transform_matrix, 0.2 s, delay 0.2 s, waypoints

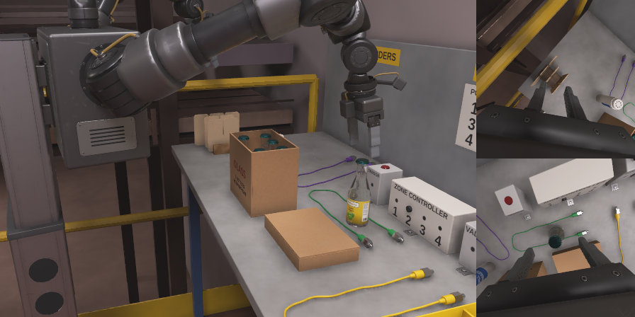R 586 -344 202, 15 -4 -99, -25 -97 0, 86. L 499 335 321, 40 13 -91, 32 -95 0, 35. Base. Camera -98 -1064 504, 42 84 -33, 89 -45 0
right matrix: 0.957 -0.249 0.152 0.586 -0.246 -0.969 -0.036 -0.344 0.156 -0.003 -0.988 0.202; gripper: 0.086
left matrix: 0.859 0.317 0.403 0.499 0.288 -0.949 0.132 0.335 0.424 0.003 -0.906 0.321; gripper: 0.035
base: 0.000 0.000 0.000

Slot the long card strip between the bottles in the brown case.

right matrix: 0.956 -0.249 0.153 0.588 -0.247 -0.969 -0.035 -0.343 0.157 -0.004 -0.988 0.178
left matrix: 0.861 0.309 0.405 0.499 0.281 -0.951 0.127 0.334 0.424 0.005 -0.906 0.321
